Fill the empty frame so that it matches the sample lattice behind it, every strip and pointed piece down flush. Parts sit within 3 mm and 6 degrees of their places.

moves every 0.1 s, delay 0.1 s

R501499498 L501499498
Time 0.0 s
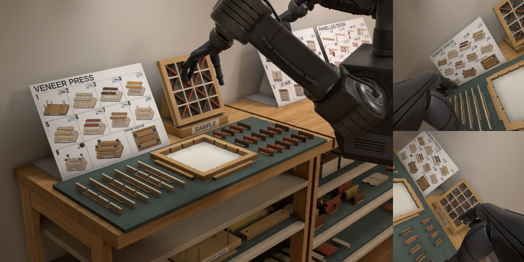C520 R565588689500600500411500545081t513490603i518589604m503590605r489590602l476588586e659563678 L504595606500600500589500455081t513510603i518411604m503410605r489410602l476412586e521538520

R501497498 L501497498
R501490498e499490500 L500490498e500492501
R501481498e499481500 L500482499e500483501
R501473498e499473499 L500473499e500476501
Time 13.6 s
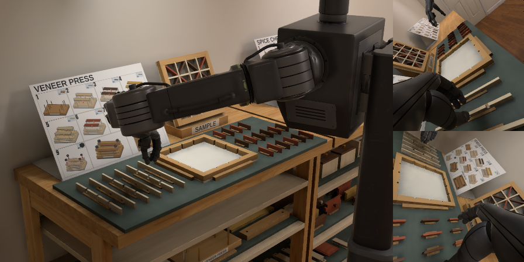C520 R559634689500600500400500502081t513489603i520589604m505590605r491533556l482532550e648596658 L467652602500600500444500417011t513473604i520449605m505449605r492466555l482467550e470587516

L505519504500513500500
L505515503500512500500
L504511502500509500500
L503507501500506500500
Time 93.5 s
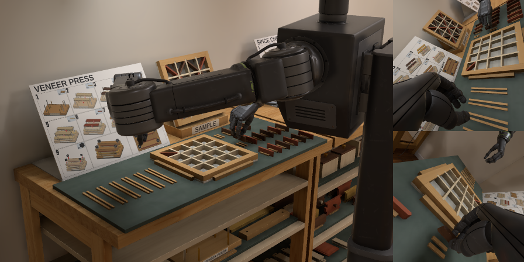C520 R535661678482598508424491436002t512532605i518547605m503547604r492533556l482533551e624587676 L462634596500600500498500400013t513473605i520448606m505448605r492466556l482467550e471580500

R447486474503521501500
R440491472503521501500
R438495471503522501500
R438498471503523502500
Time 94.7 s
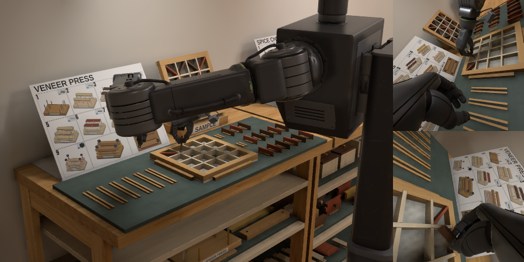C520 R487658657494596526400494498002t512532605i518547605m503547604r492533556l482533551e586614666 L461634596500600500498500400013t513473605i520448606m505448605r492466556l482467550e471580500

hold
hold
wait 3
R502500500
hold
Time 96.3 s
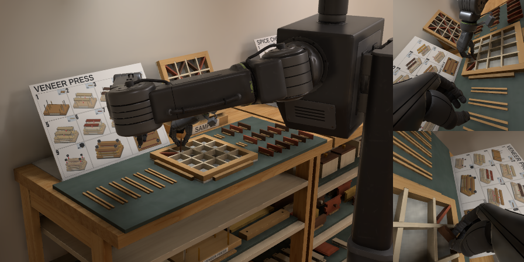C520 R487661657494597525400495498002t512532605i518547605m503547604r492533556l482533551e585615665 L461634596500600500498500400013t513473605i520448606m505448605r492466556l482467550e471580500

R501503499
R501504500499500500500
R500504501497500500500t499504499m500497499
R500506501495500500500t500506498m501497499
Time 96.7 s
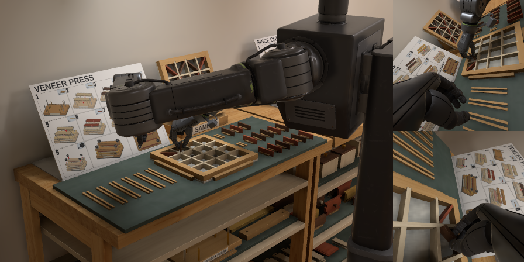C520 R487662657494597525400495498002t512532605i518547605m503546604r492533556l482533551e585615665 L461634596500600500498500400013t513473605i520448606m505448605r492466556l482467550e471580500

R501507502494500500500t500509497
R501506501494500500500t501510496
R501506501495500500500t501511496m500497499
hold
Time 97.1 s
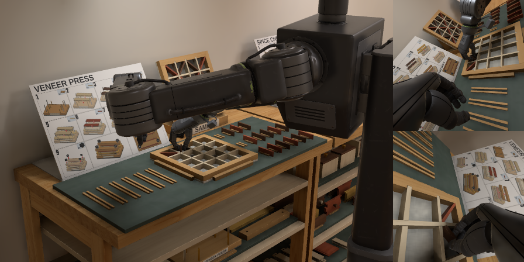C520 R487665657495598519400495498002t512532605i518547605m504546604r492533556l482533551e586615665 L461634596500600500498500400013t513473605i520448606m505448605r492466556l482467550e471580500

hold
R501500500
hold
hold
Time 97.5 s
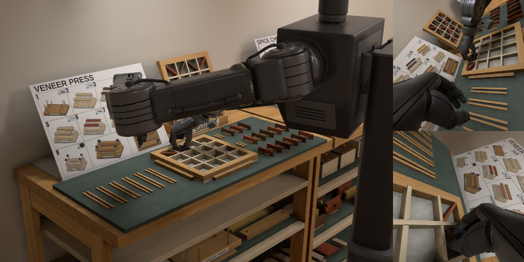C520 R487666657495599516400495498002t512532604i518547605m504546604r492533556l482533551e586615665 L461634596500600500498500400013t513473605i520448606m505448605r492466556l482467550e471580500

Rt500501499i500498499m500498499
R502500500t499500500i500499500m500499500
Rt500499500i500501500m500501500
R502499500t500499500i500502500m500502500
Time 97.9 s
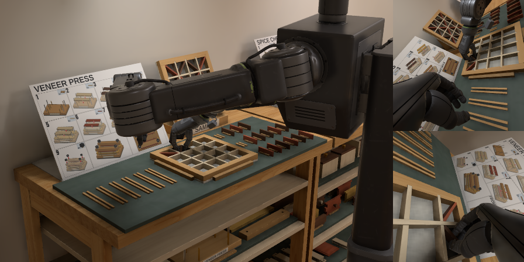C520 R487666657495599516400495498003t512531605i518547605m504546604r492533556l482533551e586615665 L461634596500600500498500400013t513473605i520448606m505448605r492466556l482467550e471580500

R502496500t500499500i500503500m500503500
R502491500t500498500i500503500m500503500
R502485501500499500500
R504480503500498500500t500498500i501501500m500501501
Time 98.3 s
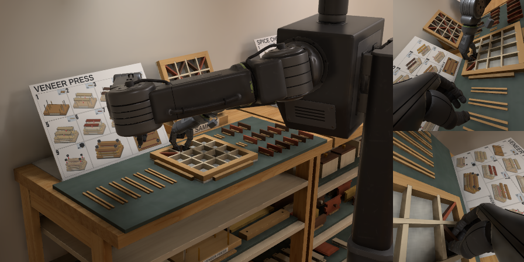C520 R487665657495599516400495498007t512529605i518550605m504549604r492533556l482533551e586615665 L461634596500600500498500400013t513473605i520448606m505448605r492466556l482467550e471580500

R511477511501494501500i501501500m501501501
R520477521501490502500i501501500m501501501
R530484533501486502500t501499500
R537492542502483502500i501501500m501501500
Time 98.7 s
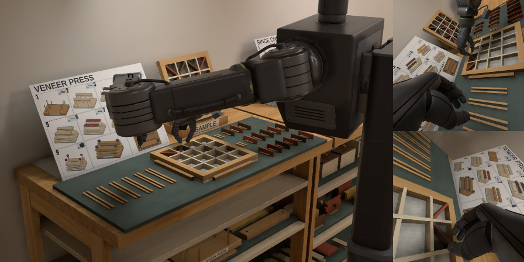C520 R490658661493598516400494492011t512528605i519551605m504551605r492533556l482533551e590611669 L461634596500600500498500400013t513473605i520448606m505448605r492466556l482467550e471580500

R541497547502481502500
R543499550502480502500
R543501551502481503500
R543503551502481503500
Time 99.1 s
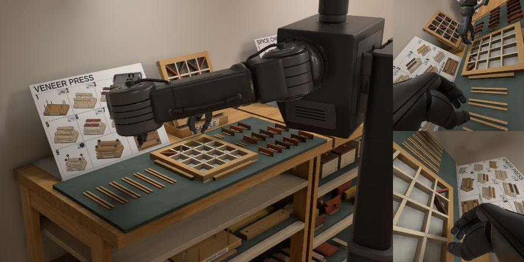C520 R503656676487598516405492471012t513527605i520552605m505551605r492533556l482533551e603600676 L462634596500600500498500400013t513473605i520448606m505448605r492466556l482467550e471580500

R542506551503481503500
R541507549503481503500
R538509544503481503500
R533509537502481503500
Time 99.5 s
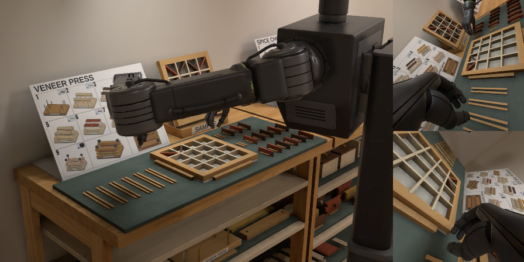C520 R517658694480597516414491450012t513527605i520552605m505551605r492533556l482533551e611595677 L462634596500600500498500400013t513473605i520448606m505448605r492466556l482467550e471580500

R525508528502483502500
R516506518502487502500
R509504509
hold
